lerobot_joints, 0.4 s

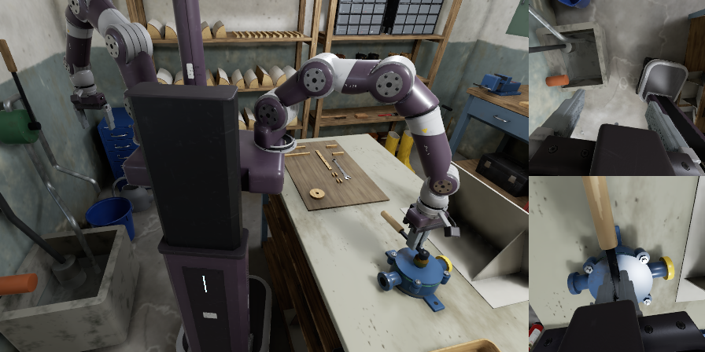R joints 113 47 26 75 0 31 -135, -118 -602 114, -1 -1 -100, 37 -93 1, 11. L joints 60 8 37 96 0 40 -60, 238 501 261, 0 0 -100, 0 -100 0, 94. Torso joints 804. Base. Camera -704 -206 716, 82 6 -56, 8 -100 2
{"right_j1.pos": 113.1, "right_j2.pos": 47.0, "right_j3.pos": 26.2, "right_j4.pos": 75.1, "right_j5.pos": -0.2, "right_j6.pos": 31.1, "right_j7.pos": -134.9, "right_grip.pos": 12, "left_j1.pos": 60.1, "left_j2.pos": 8.1, "left_j3.pos": 36.5, "left_j4.pos": 95.8, "left_j5.pos": 0.0, "left_j6.pos": 39.6, "left_j7.pos": -60.1, "left_grip.pos": 100, "t1.pos": 803.5, "forward.pos": 0.0, "left.pos": 0.0, "turn_left.pos": 0.0}

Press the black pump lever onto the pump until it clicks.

{"right_j1.pos": 113.2, "right_j2.pos": 47.1, "right_j3.pos": 26.5, "right_j4.pos": 75.3, "right_j5.pos": 0.0, "right_j6.pos": 30.9, "right_j7.pos": -135.2, "right_grip.pos": 0, "left_j1.pos": 60.0, "left_j2.pos": 7.7, "left_j3.pos": 36.4, "left_j4.pos": 96.1, "left_j5.pos": 0.0, "left_j6.pos": 39.8, "left_j7.pos": -60.0, "left_grip.pos": 100, "t1.pos": 802.3, "forward.pos": 0.0, "left.pos": 0.0, "turn_left.pos": 0.0}
